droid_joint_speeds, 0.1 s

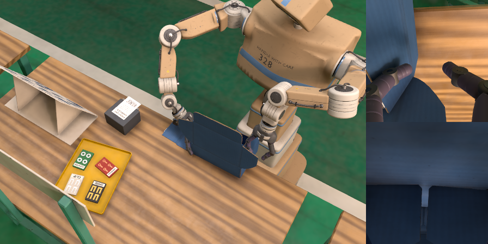R joints 85 37 -125 81 -14 36 -37, 416 -146 861, -6 75 -66, -100 -8 0, 126, tips 0 -90 135, 0 85 139. L joints 116 8 -111 102 -69 8 98, 413 113 998, 21 2 -98, -8 100 0, 39, tips 0 28 146, 0 -27 146. Torso joints 529. Base. Camera 1230 369 2333, -46 -36 -81, -61 79 0

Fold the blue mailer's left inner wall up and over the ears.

[0.00, 0.00, 0.00, 0.00, 0.00, 0.00, 0.00, 0.00, 0.000, 0.000, 0.000, 0.000, 0.000, 0.000, 0.00, 0.00, 0.00, 0.00, 0.00, 0.00, 0.00, 0.68, 0.000, 0.000, 0.000, 0.000, 0.000, 0.000, 0.000, 0.000, 0.000, 0.00]
